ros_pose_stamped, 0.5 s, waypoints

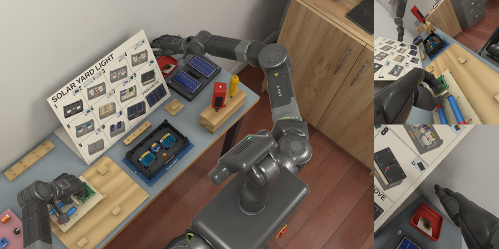R 655 -385 880, 15 3 -99, 97 19 15, 20, tips 62 101 75, 26 138 102, 7 133 120, -17 130 110, -41 115 93. L 469 237 880, 5 0 -100, -1 100 0, 14, tips 15 -33 125, 24 -61 125, 6 -61 125, -10 -40 66, -21 -39 60. Base. Camera -116 462 2347, 30 -41 -86, -73 -68 6
right_pose: {position: {x: 0.6554, y: -0.3855, z: 0.8801}, orientation: {x: 0.635, y: 0.769, z: 0.061, w: 0.047}}
right_gripper: {position: 0.0196}
right_thumb: {thumb_x: 0.0616, thumb_y: 0.1010, thumb_z: 0.0747}
right_index: {index_x: 0.0264, index_y: 0.1383, index_z: 0.1025}
right_middle: {middle_x: 0.0066, middle_y: 0.1329, middle_z: 0.1195}
right_ring: {ring_x: -0.0169, ring_y: 0.1301, ring_z: 0.1103}
right_little: {little_x: -0.0413, little_y: 0.1148, little_z: 0.0929}
left_pose: {position: {x: 0.4693, y: 0.2373, z: 0.8797}, orientation: {x: -0.003, y: 1.000, z: 0.002, w: 0.023}}
left_gripper: {position: 0.0136}
left_thumb: {thumb_x: 0.0152, thumb_y: -0.0326, thumb_z: 0.1246}
left_index: {index_x: 0.0238, index_y: -0.0611, index_z: 0.1253}
left_middle: {middle_x: 0.0061, middle_y: -0.0612, middle_z: 0.1254}
left_ring: {ring_x: -0.0100, ring_y: -0.0403, ring_z: 0.0661}
left_little: {little_x: -0.0215, little_y: -0.0390, little_z: 0.0598}
base: {forward: 0.0000, left: 0.0000, turn_left: 0.000}

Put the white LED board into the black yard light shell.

right_pose: {position: {x: 0.6644, y: -0.3838, z: 0.8855}, orientation: {x: 0.635, y: 0.768, z: 0.068, w: 0.053}}
right_gripper: {position: 0.0000}
right_thumb: {thumb_x: 0.0231, thumb_y: 0.0460, thumb_z: 0.0814}
right_index: {index_x: 0.0169, index_y: 0.0489, index_z: 0.1248}
right_middle: {middle_x: 0.0061, middle_y: 0.0435, middle_z: 0.0745}
right_ring: {ring_x: -0.0096, ring_y: 0.0397, ring_z: 0.0690}
right_little: {little_x: -0.0231, little_y: 0.0379, little_z: 0.0636}
left_pose: {position: {x: 0.4708, y: 0.2378, z: 0.8786}, orientation: {x: -0.003, y: 1.000, z: 0.002, w: 0.022}}
left_gripper: {position: 0.0141}
left_thumb: {thumb_x: 0.0152, thumb_y: -0.0324, thumb_z: 0.1246}
left_index: {index_x: 0.0240, index_y: -0.0613, index_z: 0.1253}
left_middle: {middle_x: 0.0060, middle_y: -0.0618, middle_z: 0.1251}
left_ring: {ring_x: -0.0101, ring_y: -0.0403, ring_z: 0.0653}
left_little: {little_x: -0.0209, little_y: -0.0391, little_z: 0.0592}
base: {forward: 0.0005, left: -0.0001, turn_left: 0.002}
